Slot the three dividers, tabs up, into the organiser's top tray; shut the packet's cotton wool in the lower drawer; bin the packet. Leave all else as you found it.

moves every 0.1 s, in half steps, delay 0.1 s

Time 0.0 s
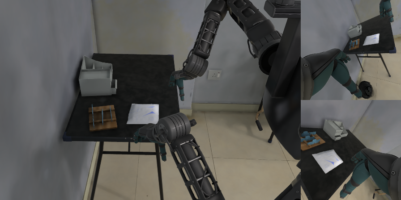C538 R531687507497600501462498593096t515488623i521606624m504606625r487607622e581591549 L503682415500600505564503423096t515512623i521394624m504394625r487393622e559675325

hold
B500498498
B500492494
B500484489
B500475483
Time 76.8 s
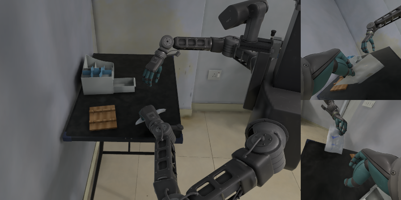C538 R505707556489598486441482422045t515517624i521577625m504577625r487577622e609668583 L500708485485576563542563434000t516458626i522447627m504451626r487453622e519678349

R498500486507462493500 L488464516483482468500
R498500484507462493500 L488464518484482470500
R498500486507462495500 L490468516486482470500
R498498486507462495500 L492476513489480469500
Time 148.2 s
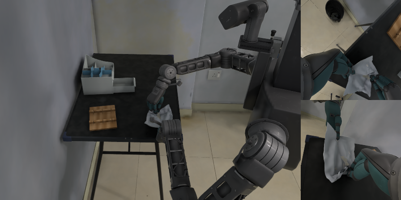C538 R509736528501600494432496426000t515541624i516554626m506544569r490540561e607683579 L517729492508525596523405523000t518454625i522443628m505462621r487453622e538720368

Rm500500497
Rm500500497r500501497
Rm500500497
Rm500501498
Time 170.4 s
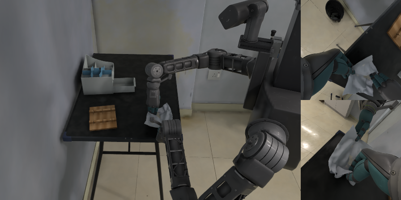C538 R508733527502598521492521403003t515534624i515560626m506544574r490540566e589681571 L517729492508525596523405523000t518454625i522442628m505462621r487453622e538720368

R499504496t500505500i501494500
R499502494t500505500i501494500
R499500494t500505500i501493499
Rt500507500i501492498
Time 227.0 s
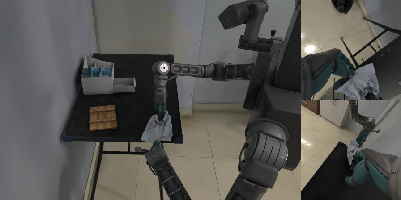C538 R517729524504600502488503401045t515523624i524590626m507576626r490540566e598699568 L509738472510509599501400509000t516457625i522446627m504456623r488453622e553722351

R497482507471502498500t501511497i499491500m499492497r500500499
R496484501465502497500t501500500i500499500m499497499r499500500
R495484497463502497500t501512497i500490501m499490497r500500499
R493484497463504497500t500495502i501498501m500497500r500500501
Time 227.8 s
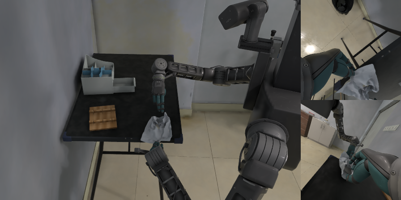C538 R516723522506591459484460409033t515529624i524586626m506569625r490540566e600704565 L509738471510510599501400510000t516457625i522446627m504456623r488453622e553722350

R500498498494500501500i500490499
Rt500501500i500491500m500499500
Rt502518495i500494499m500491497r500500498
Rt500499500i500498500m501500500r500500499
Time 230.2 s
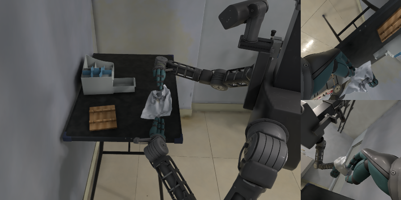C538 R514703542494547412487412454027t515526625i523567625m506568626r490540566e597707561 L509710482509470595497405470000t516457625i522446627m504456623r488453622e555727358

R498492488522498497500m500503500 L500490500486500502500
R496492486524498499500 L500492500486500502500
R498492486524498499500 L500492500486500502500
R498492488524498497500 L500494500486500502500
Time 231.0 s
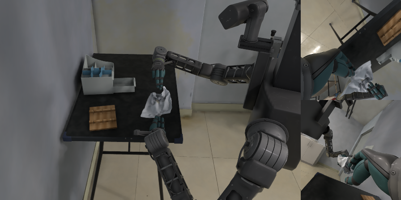C538 R514701537498571430486431429034t515522625i523571625m506571626r490540566e597702565 L509708482510484598499401484000t516457625i522446627m504456623r488453622e548723358

R500502500500500500500
hold
L500498498
hold
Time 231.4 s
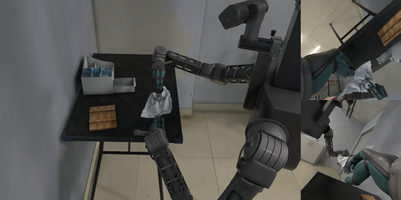C538 R514701538498572430486431429034t515522625i523571625m506571626r490540566e597701566 L509708482510484598499401484000t516457625i522446627m504456623r488453622e548723358

R501500496496504499500t500497500i500503500m500503500 L500500500
R503502490489510494500
R506506483480516491500
R507506479476520489500
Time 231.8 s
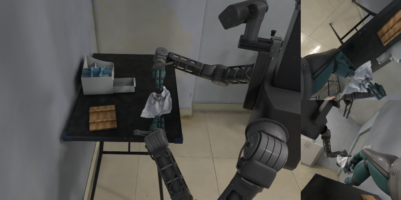C538 R514701536497568427481428433039t515520625i523574625m506574626r490540566e599703565 L509708482510484598499401484000t516457625i522446627m504456623r488453622e548723358

R509510477474520490500
R507510477476518489500e546532493
R504514475478516491500e539528490
R502516473481512493500e530528486
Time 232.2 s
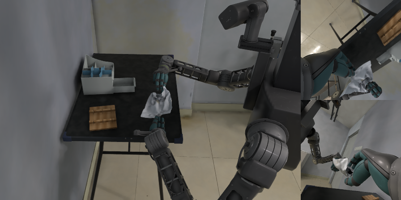C538 R515702531491555417467420450040t515519625i523574625m506574626r490540566e608710564 L509708482510484598499401484000t516457625i522446627m504456623r488453622e548723358

R502518471481508495500
R500518472481508495500
R500518472485508496500
R501518476489504495500
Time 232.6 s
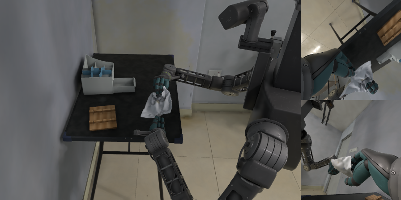C538 R515706525487544411460416464040t515519625i523574625m506574626r490540566e613716560 L509708482510484598499401484000t516457625i522446627m504456623r488453622e548723358

R499514478493502497500
R497514480
R498510484
R499506492
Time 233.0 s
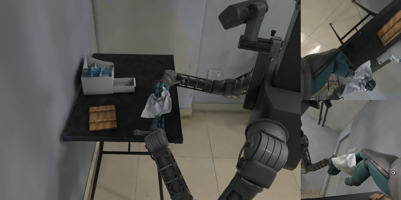C538 R515709520486541410458415468040t515519625i523574625m506574626r490540566e615719557 L509708482510484598499401484000t516457625i522446627m504456623r488453622e548723358

hold
hold
Rm500501500
R500496498494500501500 L500502502504500499500
R500490498486500502500 L500504502514500498500
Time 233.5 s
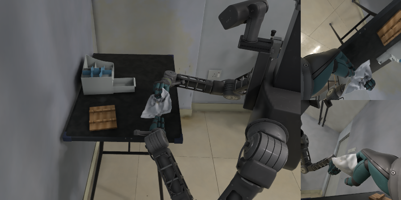C538 R515709520486541410458415468040t515519625i523574625m506574625r490540566e615720556 L509708482510484598499401484000t516457625i522446627m504456623r488453622e548723358

R501488496482500505500 L501508504522500497500
R501486496480502505500 L501510504524500497500
R499486496480502503500 L501510506524500499500
R497484496478500503500 L501508506524500499500
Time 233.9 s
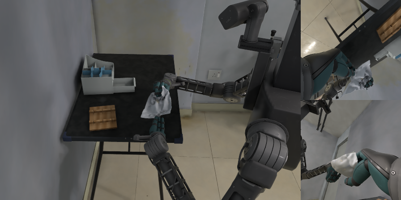C538 R515707519485532406460411476040t515519625i523574625m506574625r490540566e615722553 L509709482510474596497404474000t516457625i522446627m504456623r488453622e553726359

R499488496484500502500 L499508504520498499500
R500494498492500501500
L500502500502500500500
hold
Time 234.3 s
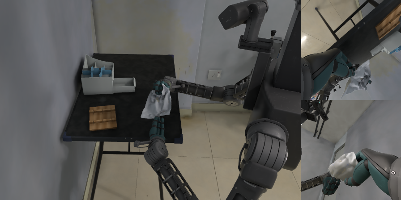C538 R515704519484520403462408488040t515519625i523574625m506574625r490540566e614725550 L509710483509459591497409459000t516457625i522446627m504456623r488453622e559730360

hold
hold
hold
hold
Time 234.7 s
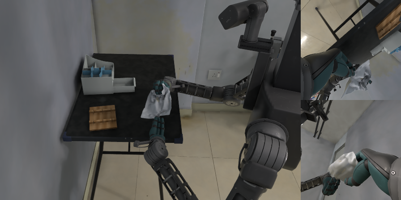C538 R515704519484519403462408488040t515519625i523574625m506574625r490540566e614725550 L509710483509459591496409460000t516457625i522446627m504456623r488453622e559729360

hold
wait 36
R500498498t500504500i500498500m500497500
R497496496t500507500i500495500m500495500
R495496497m500495500
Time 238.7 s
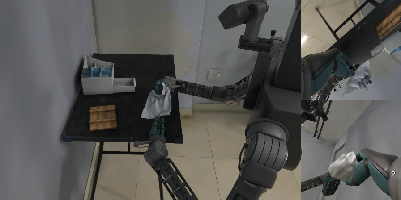C538 R515703519484519403462408488037t515521625i523573625m506573625r490540566e614725550 L509710483509459591496409460000t516457625i522446627m504456623r488453622e559729360

R495496497t500506500i500495500m500495500e499496504
R497496496t500506500i500495500m500495500e499496506
R500494498t500506500i500495500m500495500
R498494498t500505500i500495500m500495500
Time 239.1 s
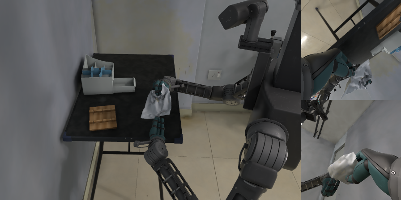C538 R514702518484519403462408488022t515529625i523566625m506566625r490540566e614724550 L509710483509459591496409460000t516457625i522446627m504456623r488453622e559729360

Rt500506500i500495500m500495500
R496496499t500506500i500495500m500495500
R498496498t500506500i500494500m500494500
R498494498t500507500i500494500m500494500
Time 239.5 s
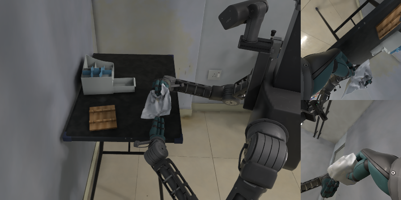C538 R513701518484519403462408488010t515535625i524561626m506560626r490540566e613724550 L509710483509459591496409460000t516457625i522446627m504456623r488453622e559729360

R498496498t500507499i500494499m500494499
Rt500509499i500493499m500494499
Ri500493500m500494500
R500500500t500504499m500494500
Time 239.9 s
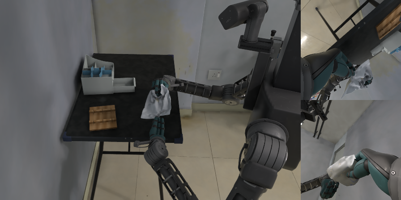C538 R513701518484519403462408488001t514539626i524556626m506555626r490540566e613724550 L509710483509459591496409460000t516457625i522446627m504456623r488453622e559729360

Rt501503499i499492498m500492499
Rt501510497i498494498m499495497
Rt502517495i498493497m499493495r500500498
Rt502524492i498493497m499492494r500500497
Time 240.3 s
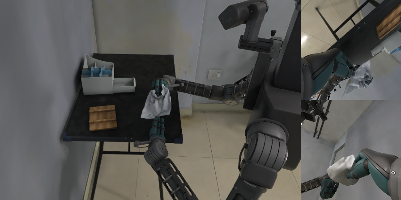C538 R513701518484519403462408488000t514536626i524550625m506553627r490540566e613724550 L509710483509459591496409460000t516457625i522446627m504456623r488453622e559729360

Rm499491495r500500497
Rr500500497
Rm499491496r500500497
Rr500500497
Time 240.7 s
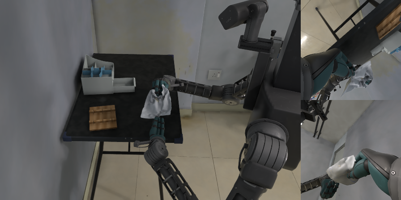C538 R513701518484519403462408488000t512537626i524548625m506553626r490540562e613724550 L509710483509459591496409460000t516457625i522446627m504456623r488453622e559729360

Rr500500497
Rt505523493r500501497
R498498502r500501497 L500500498
R499498506 L499500494
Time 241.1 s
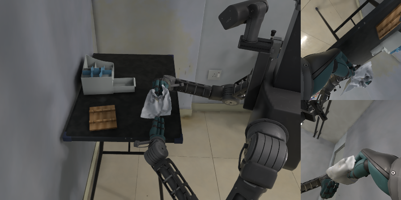C538 R513701518484519403462408488000t511538626i524548625m506554627r490541558e613724550 L509710483509459591496409460000t516457625i522446627m504456623r488453622e559729360

R501498510r500501498 L501502492
R502498512 L501504490
R502496514r500501499 L498504488
R502496514i498495498 L496504486
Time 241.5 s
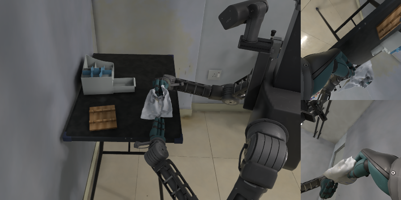C538 R513701519484519403462408488000t511538626i524547625m506554627r490542556e613724551 L509710482509459591496409460000t516457625i522446627m504456623r488453622e559729359

R500496516r500501500 L496504484
R501494518 L495506482
R503492520e497502494 L495506482
R503494518e494506489 L498506484
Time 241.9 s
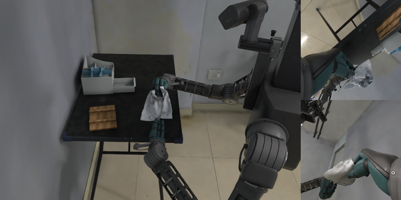C538 R513700520485519403462408488000t511538626i523547625m506553627r490543556e612723551 L509710480509459591496409459000t516457625i522446627m504456623r488453622e560729358

R501496518 L498506484
R500496516 L496504484
R501496520 L496504484500500500500
R503496520 L496506484
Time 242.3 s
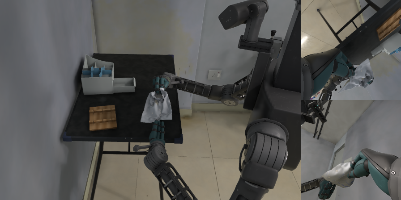C538 R514699523484519403462408488000t511538626i523547625m506553627r490543556e612724550 L508711478509459591496409459000t516457625i522446627m504456623r488453622e561729356

R502496514
L496504488
L497504490
hold
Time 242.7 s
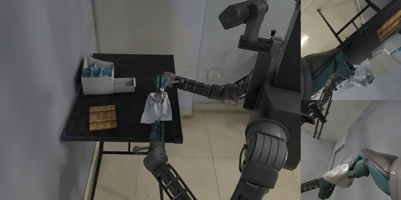C538 R514699524484519403462408488000t511538626i523547625m506553627r490543556e612724550 L508711477509459591496409459000t516457625i522446627m504456623r488453622e561728356

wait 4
R500496512 L497504490
R500496516 L496506486
R503494518 L496506484
R503494520 L496506484
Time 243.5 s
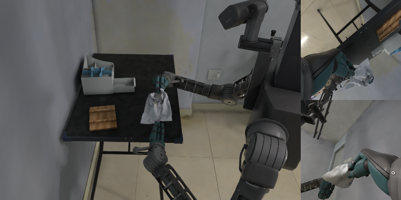C538 R514699524485519403462408488000t511538626i523547625m506553627r490543556e611724550 L508711476509459591496409459000t516457625i522446627m504456623r488453622e562728355

R503494518 L498506484
R501494518 L496506484
R501494518 L496506484
R502496516 L496504486
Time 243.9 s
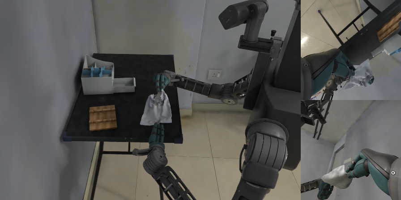C538 R514698527484519403462408488000t510539626i523547625m506554627r490543556e611723551 L508712474509459591496409459000t516457625i522446627m504456623r488453622e562728354

R501498508
hold
hold
hold
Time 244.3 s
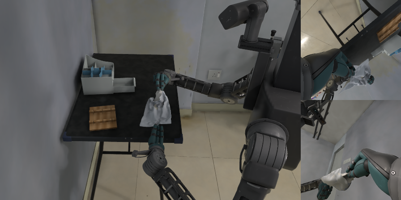C538 R514698528484519403462408488000t510539626i523547625m506554627r490543556e611722552 L507712472509459591496409460000t516457625i522446627m504456623r488453622e563728353

hold
R501500508 L499500494498500500500
R502498514 L500500486494500501500
R501498518 L497498482492500501500
R501498518 L498498484494500501500
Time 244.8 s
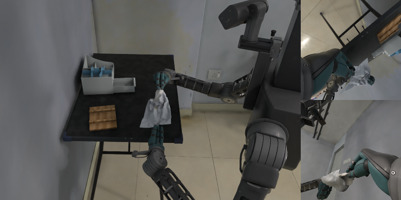C538 R514698530484519403462408488000t510539626i523547625m506554627r490543556e611722552 L507712471509462592496408462000t516457625i522446627m504456623r488453622e563727351

R501498518 L498498484494500501500
R501498518 L498500484494500501500
R500498516 L498500484494500501500
R500498516 L498498484494500501500
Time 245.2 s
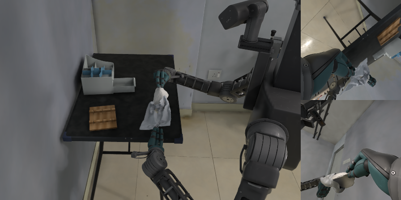C538 R515697534484519403462408488000t510539626i523547625m506554627r490543556e610721553 L507712468509466594497406466000t516457625i522446627m504456623r488453622e562725348

R503498518 L498498484492500501500
R503498518 L498498484492500501500
R500498516 L498498486494500501500
R500498516 L500498486494500501500
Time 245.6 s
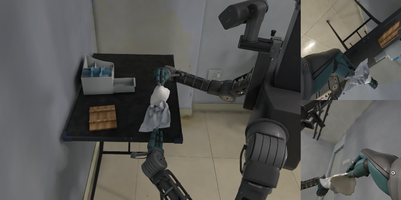C538 R515697537484519403462408488000t510539626i523547625m506554627r490543556e610720554 L506712464509471595498404471000t516457625i522446627m504456623r488453622e561722345

R501498518 L500500484492500499500
R502498516 L498500484
R501498510 L497500490496500501500
R501500504
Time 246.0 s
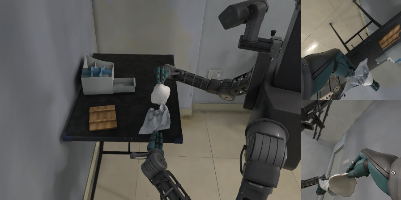C538 R515696540484519403462408488000t510539626i523547625m506554627r490543556e609719555 L506712461509475596497403475000t516457625i522446627m504456623r488453622e560720342

hold
hold
hold
hold
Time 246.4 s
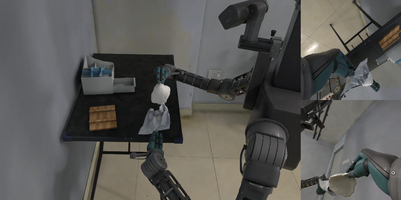C538 R515697541484519403462408488000t510539626i523547625m506554627r490543556e609719555 L506712461509476597498403476000t516457625i522446627m504456623r488453622e560719342

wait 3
R498500512505508503500 L492494487490502501500
R496500527509516507500 L482486474480504503500
R495500537516524510500e521492517 L473480464472506504500
R494500541518526512500e525492517 L470480460466506505500
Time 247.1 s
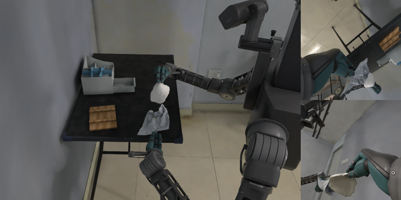C538 R515697543478522405463408487000t510539626i523547625m506554627r490543556e610719556 L504711459511482598499402483000t516456625i522446627m504456623r488453622e557717340

R494502545518528514500e524494515 L470478458465506507500
R494502545518528514500 L470478458465506507500
R494502545518528512500 L467478456464506505500
R494500545518530512500 L468478458462506505500
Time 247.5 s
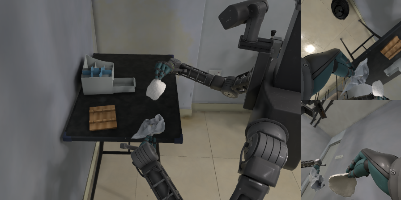C538 R513697553458531415469407482000t510539626i523547625m506554627r490543556e615717559 L498708450515507599503400507000t516456625i522446627m504456623r488453622e546706337

R492502544518530512500 L468478458462506505500
R490504544518530512500 L470480460464506505500
R482506543513532508500 L466486460465508507500
R473508540509534507500 L465494465467510509500
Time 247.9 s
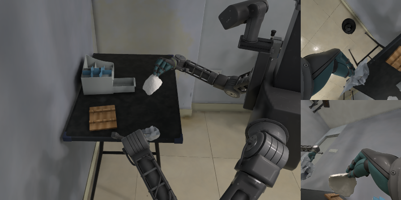C538 R510698563439537430472407476000t510539626i523547625m506554627r490543556e619718560 L492704441518533592507406533000t516456625i522445627m504456623r488453622e537697338

R465510537507536503500 L461504469467512511500
R459512536502536500500 L460514473467514511500
R457512537500536498500e499508490 L458522478469516512500e471478520
R455512537502536498500e497508490 L459528480471518512500e474468514
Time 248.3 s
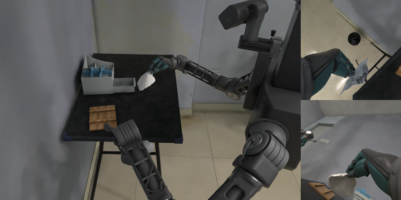C538 R503700572423538450468408479000t510539626i523547625m506554627r490543556e620720558 L484706433522556580517417553000t516456625i522445627m504456623r488453622e529692342

R455512535502536498500e494508489 L456530478471520512500e476472514
R454512533500536500500e490510485 L456530478471518512500e476474516
R454512533502536500500e486510484 L457530480472518514500e478474515
R456510533502536498500 L459530480470518514500
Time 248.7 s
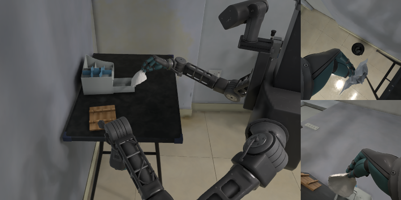C538 R493703580413539471462408488000t510539626i523547625m506554627r490543556e618721556 L475713428527573563532432565000t516456625i522446627m504456623r488453622e524686346

R464508527500530498500 L459530480470518514500
R475506522500522500500 L461530481471518512500
R486504512502512500500 L467526484477516511500
L476518489483512509500
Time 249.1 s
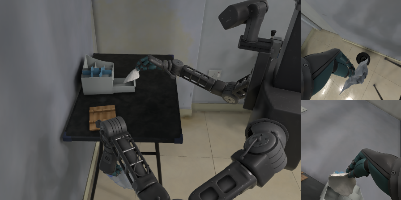C538 R485705587409540490460409496000t510539626i523547625m506554627r490543556e615723553 L466719423526587543547450573000t516456625i522446627m504456623r488453622e520684350

R500500500500502500500 L487510494
hold
hold
hold
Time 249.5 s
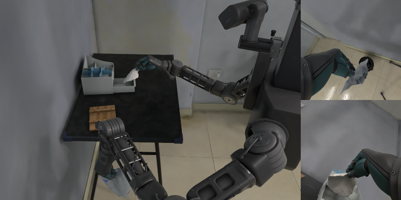C538 R485705588409541493460409497000t510539626i523547625m506554627r490543556e614723552 L463722421525590535553457573000t516456625i522446627m504456623r488453622e519684352

hold
hold
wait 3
R491510505494502501500
R483520509490504501500
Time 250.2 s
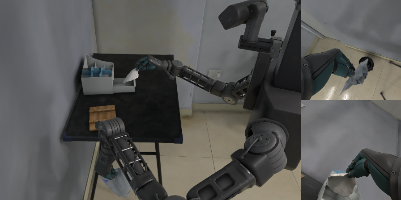C538 R485705587409541492460409497000t510539626i523547625m506554627r490543556e614723552 L463722421525590535553457573000t516456625i522446627m504456623r488453622e519684352

R479526505490504501500
R478526501492504501500
R480528499
R482528499496502499500
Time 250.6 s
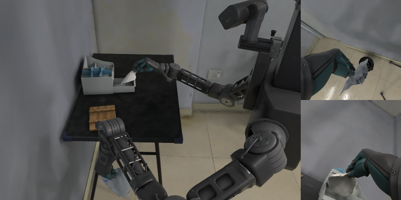C538 R481710589408539492460408504000t510539626i523547625m506554627r490543556e609724549 L463722421525590535553457574000t516456625i522446627m504456623r488453622e519684352

R482526499497502494500
R482526499499502492500
R484524500500500488500
R484524500502500484500
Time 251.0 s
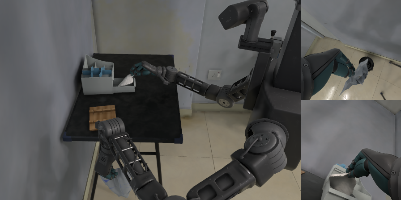C538 R478715588409541492458409506000t510539626i523547625m506554627r490543556e606724547 L463722421525590535553457574000t516456625i522446627m504456623r488453622e519684352

R486522500502500484500e504480530
R488522500502500486500e504482526
R492514499501500490500
hold
